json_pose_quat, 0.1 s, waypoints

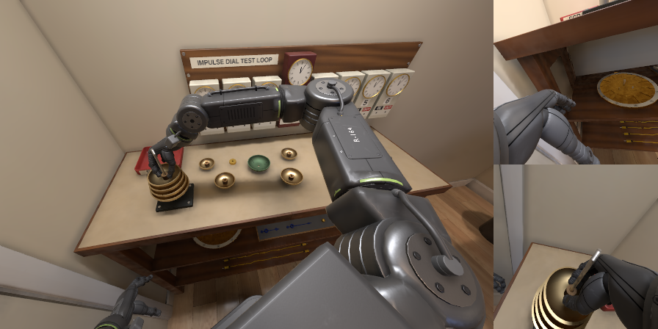R 512 -26 967, -20 23 -95, 76 65 0, 17, tips 14 23 104, 20 53 105, 5 54 105, -9 36 47, -18 35 43. L 336 139 705, 1 -43 -90, -100 -5 1, 81, tips 13 10 103, 18 -89 104, 3 -89 105, -11 -90 102, -24 -88 86. Base. Head -33 44. Camera 121 -45 1311, 60 -40 -70, -55 -83 0
{"right": {"position": [0.512, -0.026, 0.967], "rotation": [0.141, -0.415, -0.896, -0.064], "gripper": 0.017, "thumb": [0.014, 0.023, 0.104], "index": [0.020, 0.053, 0.105], "middle": [0.005, 0.054, 0.105], "ring": [-0.009, 0.036, 0.047], "little": [-0.018, 0.035, 0.043]}, "left": {"position": [0.336, 0.139, 0.705], "rotation": [0.156, 0.710, -0.669, 0.155], "gripper": 0.081, "thumb": [0.013, 0.010, 0.103], "index": [0.018, -0.089, 0.104], "middle": [0.003, -0.089, 0.105], "ring": [-0.011, -0.090, 0.102], "little": [-0.024, -0.088, 0.086]}, "base": [0.000, 0.000, 0.000], "head": [-0.585, 0.773]}

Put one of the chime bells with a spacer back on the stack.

{"right": {"position": [0.512, -0.026, 1.024], "rotation": [0.141, -0.420, -0.894, -0.065], "gripper": 0.053, "thumb": [0.013, 0.005, 0.104], "index": [0.020, 0.074, 0.105], "middle": [0.005, 0.075, 0.105], "ring": [-0.008, 0.034, 0.053], "little": [-0.018, 0.034, 0.048]}, "head": [-0.576, 0.771]}
